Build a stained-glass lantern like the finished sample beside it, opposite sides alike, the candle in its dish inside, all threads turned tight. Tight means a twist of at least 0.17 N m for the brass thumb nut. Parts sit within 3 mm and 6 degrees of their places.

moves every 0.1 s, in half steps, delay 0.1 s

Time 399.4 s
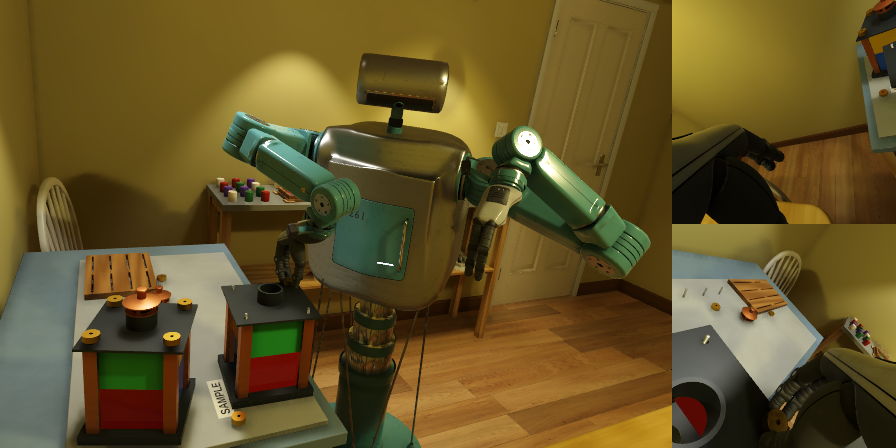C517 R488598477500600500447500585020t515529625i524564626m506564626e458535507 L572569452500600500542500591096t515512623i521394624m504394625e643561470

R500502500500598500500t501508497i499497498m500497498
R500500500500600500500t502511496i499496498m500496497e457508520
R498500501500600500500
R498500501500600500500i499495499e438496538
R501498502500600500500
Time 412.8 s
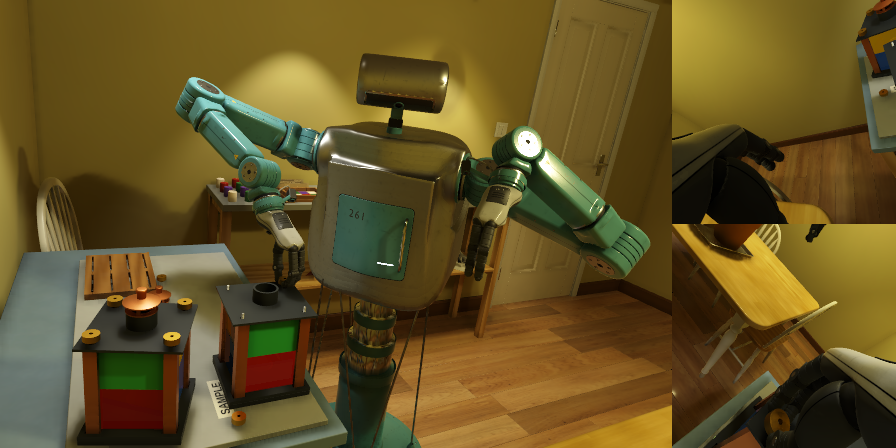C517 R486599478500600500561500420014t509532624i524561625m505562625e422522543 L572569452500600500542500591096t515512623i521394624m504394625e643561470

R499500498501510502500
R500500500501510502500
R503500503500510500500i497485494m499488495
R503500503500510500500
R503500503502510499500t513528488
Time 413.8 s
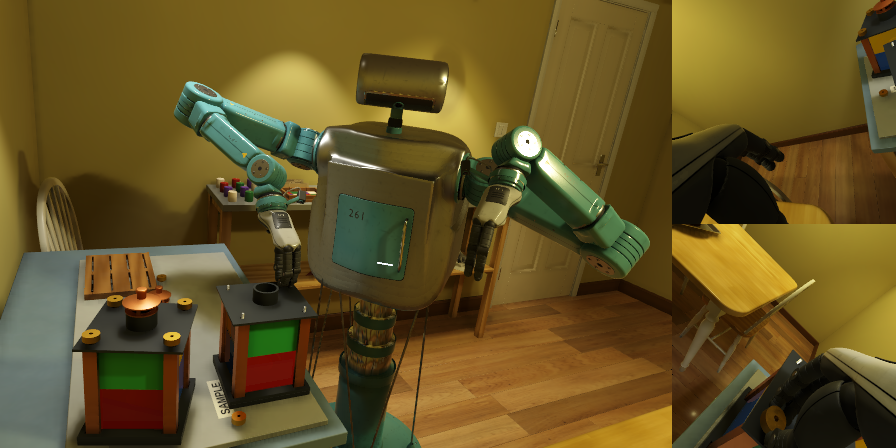C517 R484599478500600499542500409012t513533624i523564625m506556623e421524543 L572569452500600500542500591096t515512623i521394624m504394625e643561470

R507498502500514500500t511527488i498481492m500499499
R506498501500510500500t510524490i498480493m500505503
R506500501500510500500t509523490i498481493m500506503
R506498501500510500500m500503502
R506498501500510500500t509520492i497483494m500496498
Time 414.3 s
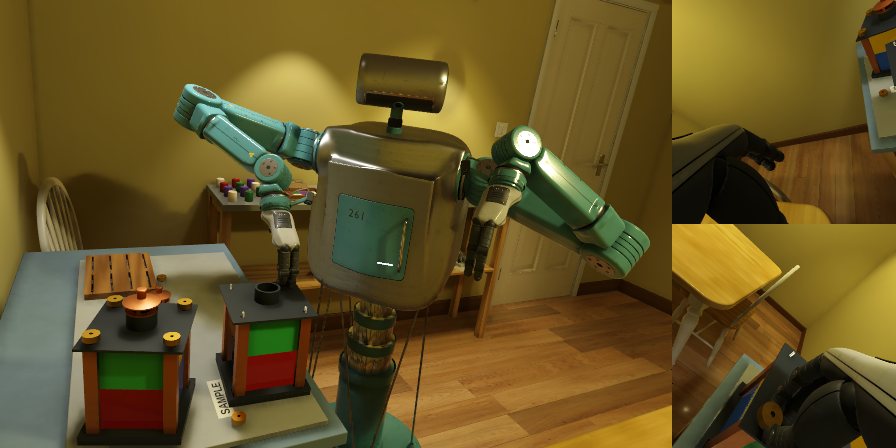C517 R485599478500600499531499405011t515535624i524565626m506555623e421525542 L572569452500600500542500591096t515512623i521394624m504394625e643561470

Rt510520492m500495497
hold
hold
R500500500t510519492m500501500
Rt507518493i498483494m500499500
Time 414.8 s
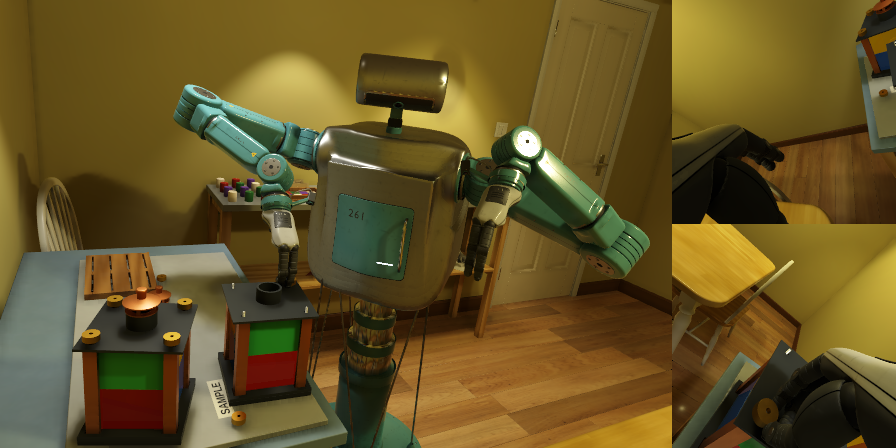C517 R485599478500600499527499404002t518539622i522561624m506551620e421525541 L572569452500600500542500591096t515512623i521394624m504394625e643561470

Rt498511496i500495499
R504500502m500498500
Rt498511496i500494499m500498500
Rt499510496i500492498m500498500
Rm500497499
R500500500t499511495i499490497
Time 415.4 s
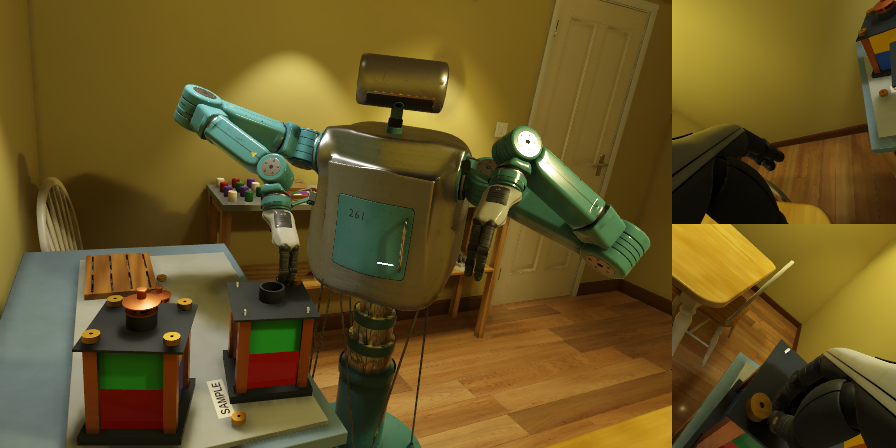C517 R485599478500600499527499404000t519548620i523557624m506549621e421525541 L572569452500600500542500591096t515512623i521394624m504394625e643561470

Ri499491497m500497500
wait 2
Rt499510495
Rt498501499i499498499m500504501
Rt497486502i500507501m500514503
Rt497477503i501513501m501519503
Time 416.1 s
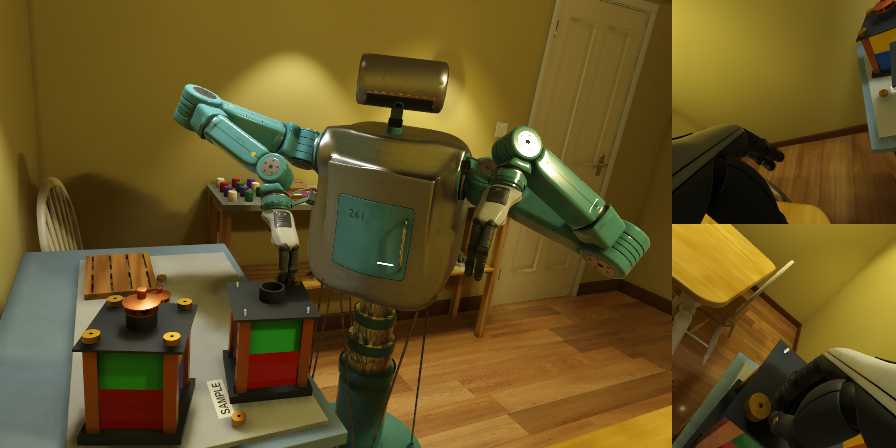C517 R485599478500600499527499404000t518547620i523557625m506550622e421525541 L572569452500600500542500591096t515512623i521394624m504394625e643561470

Rt497478503i501513501m501516503
Rt499487502
Ri500502500
hold
Ri500499500
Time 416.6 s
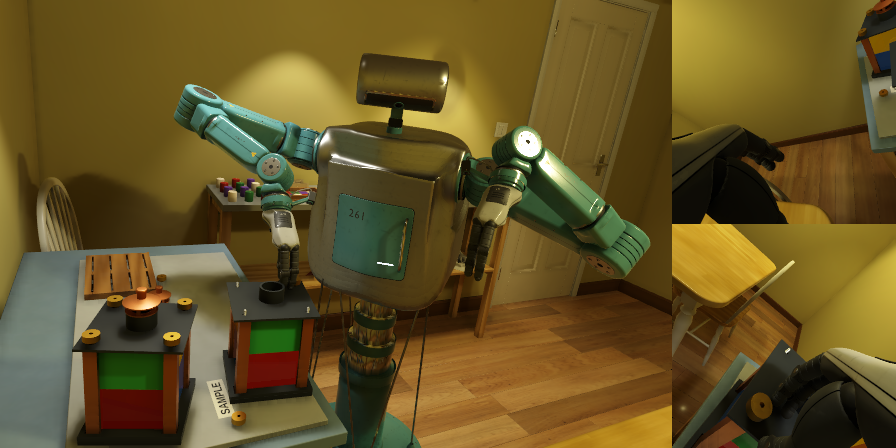C517 R485599478500600499527499404030t515524624i524570626m507568625e421525541 L572569452500600500542500591096t515512623i521394624m504394625e643561470

Rt500501500
Ri500499500
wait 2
R503492500t500499501i500501500m500502500
R504484502
R504478502t500499500
R503474500503496500500
R504482502503472500500e508470509
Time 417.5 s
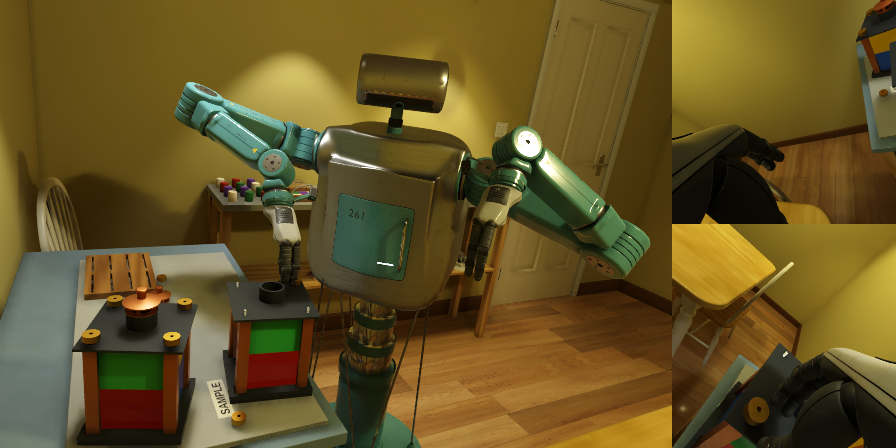C517 R485596478500600499527499404031t515524625i524570626m507570625e422524542 L572569452500600500542500591096t515512623i521394624m504394625e643561470

R508492504500446500500
R510496502500434500500
R510498500500432500500e489528499
R512498498500430500500e481566490
R511500501500430500500e482588484
